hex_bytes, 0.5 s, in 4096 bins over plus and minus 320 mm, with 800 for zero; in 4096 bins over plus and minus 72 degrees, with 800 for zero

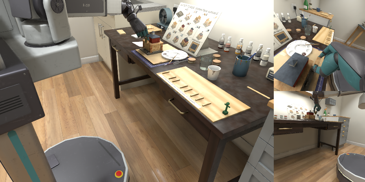R 53 385 1216, 37 91 16, 41 0 -91, 8, tips 15 27 122, 15 67 123, 7 33 70, -8 29 64, -17 31 57. Base. Camera 1267, -1 54 84, 100 2 0

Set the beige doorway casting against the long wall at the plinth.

7906CE921800800800FFF8017F78047FE80B804800800800800800800800800800800800800
